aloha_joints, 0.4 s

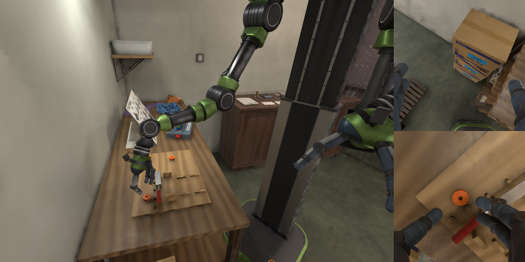R joints 12 24 60 29 -54 132, 661 -298 88, 0 0 -100, -90 -44 0, 43, tips 0 -31 145, 12 29 147, -12 29 147. L joints 18 -2 138 52 -104 85, 502 240 382, 64 0 -77, 0 -100 0, 126, tips 0 75 145, 12 -74 147, -12 -74 147. Torso joints 769. Base. Camera 890 239 618, -62 -64 -45, -73 69 2
[0.314, -0.033, 2.407, 0.900, -1.811, 1.488, 1.00, 0.000, 0.075, 0.145, 0.012, -0.074, 0.147, -0.012, -0.074, 0.147, 0.205, 0.427, 1.042, 0.500, -0.945, 2.296, 0.34, 0.000, -0.031, 0.145, 0.012, 0.029, 0.147, -0.012, 0.029, 0.147, 0.769, 0.000, 0.000, 0.000]

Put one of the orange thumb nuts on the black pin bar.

[0.314, -0.033, 2.407, 0.900, -1.812, 1.488, 1.00, 0.000, 0.075, 0.145, 0.012, -0.074, 0.147, -0.012, -0.074, 0.147, 0.205, 0.481, 0.794, 0.598, -0.771, 2.165, 0.34, 0.000, -0.031, 0.145, 0.012, 0.030, 0.147, -0.012, 0.030, 0.147, 0.769, 0.000, 0.000, 0.000]
